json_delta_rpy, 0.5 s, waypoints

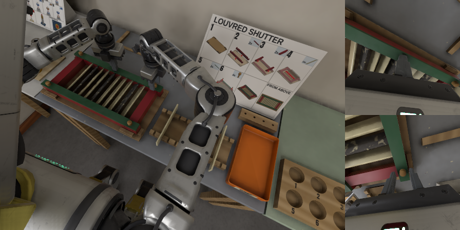R 517 -34 935, 0 0 -100, 99 -10 0, 36. L 539 168 928, 0 0 -100, 16 -99 0, 0. Base. Camera 127 -220 1486, 45 11 -89, 34 -94 6

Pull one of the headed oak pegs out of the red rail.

{"right": {"position": {"x": 0.5, "y": 0.5, "z": -4.2}, "rotation": {"roll": 0.3, "pitch": -0.1, "yaw": 0.0}, "grip": 0.00}, "left": {"position": {"x": 0.0, "y": 0.0, "z": -10.0}, "rotation": {"roll": 0.0, "pitch": 0.2, "yaw": 0.0}}, "base": {"forward": -0.2, "left": -0.1, "turn_left": 0.0}}
